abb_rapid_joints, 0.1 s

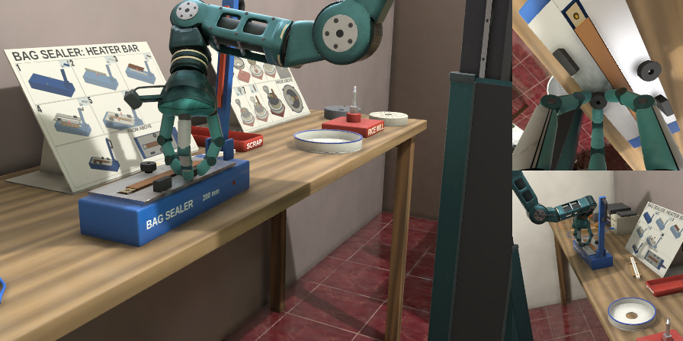R joints 49 16 84 40 -111 80, 369 -237 83, 1 -1 -100, -48 -88 0, 23, tips 0 -20 152, 19 11 151, -16 9 151. Torso joints 807. Base. Camera 676 641 326, -42 -87 -26, -90 44 0
MoveAbsJ [49.5,15.8,84.1,40.0,-110.6,79.9], vmax, fine, tool0;
g_MoveTo 23.1;
Set_thumb [0.0,-19.6,151.8];
Set_index [18.6,10.8,151.4];
Set_middle [-15.9,9.2,151.4];
Set_torso [807.3];
Set_base [0.0,0.0,0.0];

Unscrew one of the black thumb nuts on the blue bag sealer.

MoveAbsJ [49.8,13.9,87.0,40.8,-105.2,88.1], vmax, fine, tool0;
g_MoveTo 24.5;
Set_thumb [0.0,-20.5,151.9];
Set_index [19.6,11.8,151.4];
Set_middle [-16.9,9.2,151.4];
Set_base [0.1,0.0,0.0];
